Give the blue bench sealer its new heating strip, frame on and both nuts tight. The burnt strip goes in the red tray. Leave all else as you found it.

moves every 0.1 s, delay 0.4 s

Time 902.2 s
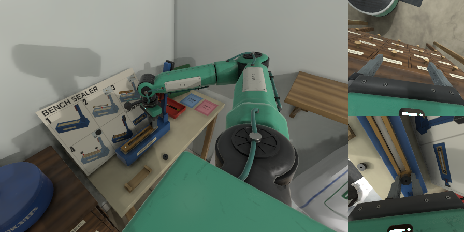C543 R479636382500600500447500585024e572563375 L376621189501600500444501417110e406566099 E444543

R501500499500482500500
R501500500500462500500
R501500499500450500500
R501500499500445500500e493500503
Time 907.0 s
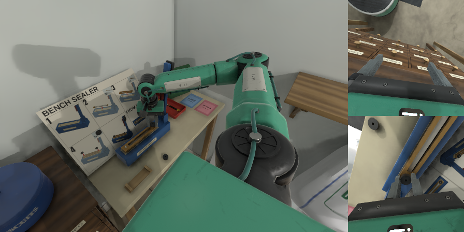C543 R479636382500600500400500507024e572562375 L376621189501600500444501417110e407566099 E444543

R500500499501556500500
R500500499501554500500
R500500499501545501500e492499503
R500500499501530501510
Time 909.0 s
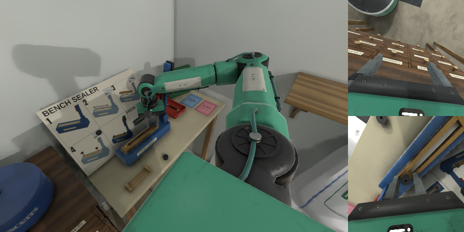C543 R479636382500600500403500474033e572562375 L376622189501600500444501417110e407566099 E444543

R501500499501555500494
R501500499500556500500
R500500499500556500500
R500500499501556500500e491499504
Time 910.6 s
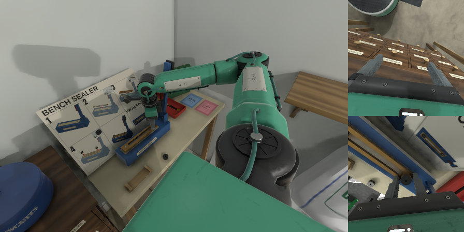C543 R479635382500600500472500596034e572562376 L376621189501600500444501417110e406566099 E444543

R501500499499445500500
R501500499499446500500
R501500499499456500500
R501500499500470500485
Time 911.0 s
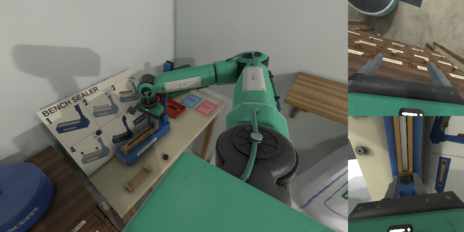C543 R479636382500600500410500544034e572562376 L376621189501600500444501417110e407566099 E444543

R501500500500494500500
R500500500500518500500e493500503
R500500500501538500500
R500500500501551500494
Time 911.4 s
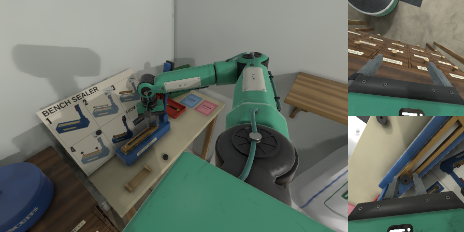C543 R479636382500600500402500479034e572562376 L376621189501600500444501417110e406566099 E444543

R501500500501556500500
R501500500501556500500e493500503
R501500499501556500500
R501500499501556500500
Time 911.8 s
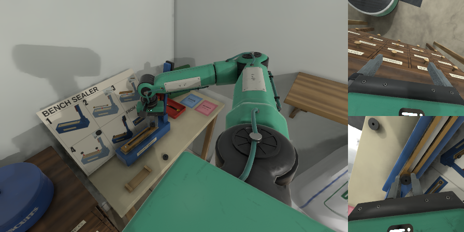C543 R479636382500600500400500507024e572562376 L376622189501600500444501417110e406566099 E444543

R501500499501556500500
R501500499501554500500
R501500499501544500500
R501500499501531500500
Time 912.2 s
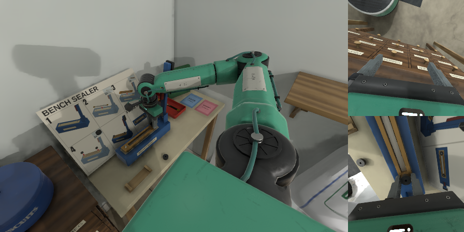C543 R479636382500600500439500579024e572562376 L376621189501600500444501417110e407566099 E444543

R501500499501517500500
R501500499500506500500
R501500499500501500500
hold
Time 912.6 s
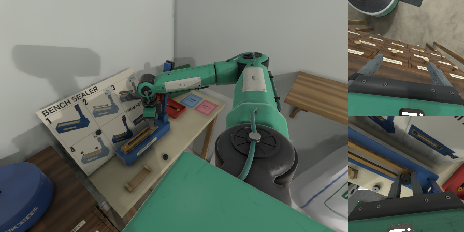C543 R479636382500600500506500600024e572563375 L376621189501600500444501417110e407566099 E444543

R501500499500498500510
R501500499500490500500e492499503
R501500499500480500500
R501500500500468500500
R501500500500459500500
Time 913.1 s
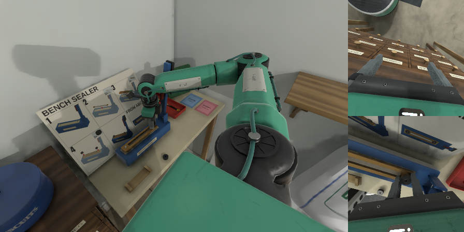C543 R479636382500600500516500599024e572563375 L376621189501600500444501417110e407566099 E444543

R500500499500454500500
R501500499500453500500
R501500499499454500500
R501500500499454500500e493500503
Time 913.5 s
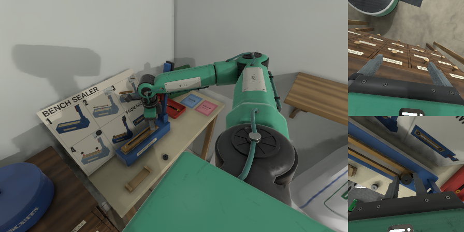C543 R479636382500600500487500599034e572563376 L376622189501600500444501417110e407566099 E444543

R501501500500454501500
R501500500500453501500
R501500499499453500500
R501500499499455500500
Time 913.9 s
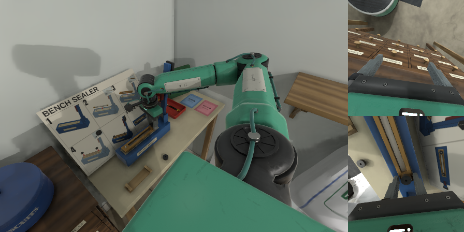C543 R479636382500600500433500574034e572563375 L376622189501600500444501417110e407566099 E444543

R501500499500463500500
R501500499500476500485e492500503
R501501499500498500500
R500500500500519500500
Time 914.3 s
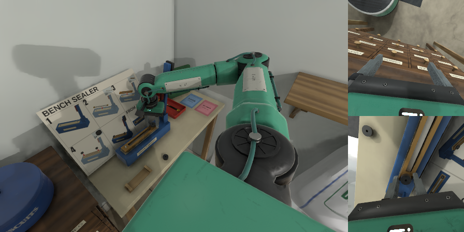C543 R479636382500600500400500505034e572563375 L376621189501600500444501417110e406566099 E444543

R500500500501538500500
R500500500501550500494
R501500500501555500500e492501503
R501500500501556500500
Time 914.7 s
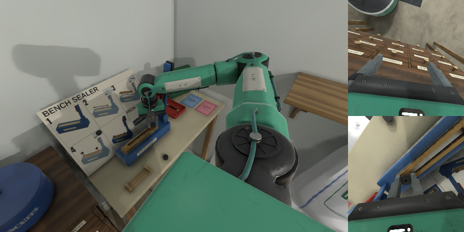C543 R479636382500600500404500472024e572562376 L376622189501600500444501417110e406566099 E444543

R501500500501556500500
R501500500501556500500
R501500500501556500500
R501500499501554500500e492500503
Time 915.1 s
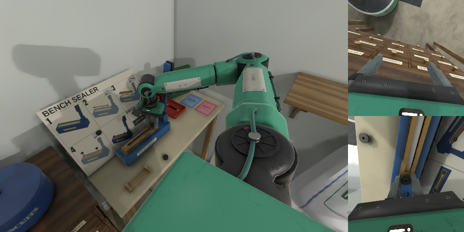C543 R479636382500600500407500538024e572562376 L376622189501600500444501417110e406566099 E444543

R501500499501545500500
R501500499501530500510
R501500499500505500509
R501500499500499500500
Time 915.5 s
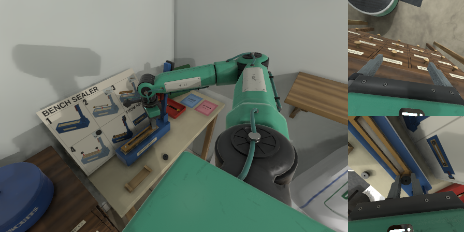C543 R479636382500600500466500594024e572563375 L376621189501600500444501417110e407566099 E444543

hold
hold
hold
hold
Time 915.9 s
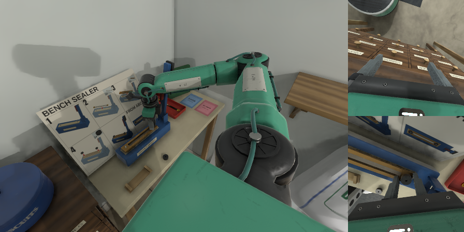C543 R479636382500600499507501600033e572562375 L376622189501600500444501417110e407566099 E444543

R501500499500491500500
R501500499500481500500
R501500500500470500500
R501500500500462501500
R501501499500459501500
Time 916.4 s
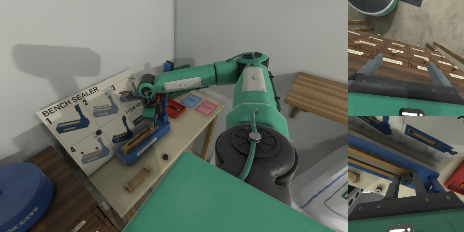C543 R479636382500600500509500600033e572563375 L376622189501600500444501417110e407566099 E444543

R501501499500459500500
R501500499500466500500
R500500500500476500500
R501500500500487500500
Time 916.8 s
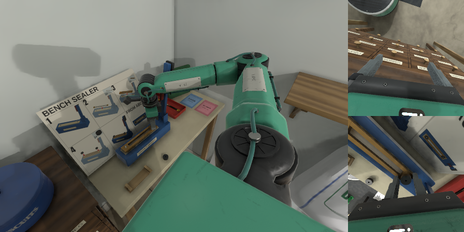C543 R479636382500600500467500595033e572563375 L376622189501600500444501417110e407566099 E444543

hold
R501500499
R501500499500501500482
hold
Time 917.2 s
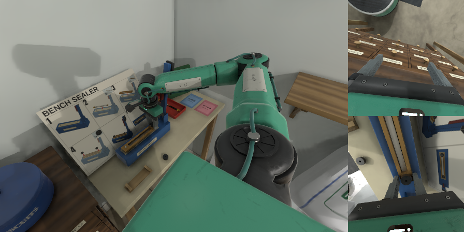C543 R479636382500600500426500567033e572563375 L376622189501600500444501417110e407566099 E444543

R501500500500500500500
hold
R501500499500501500500
R501500499500507500500
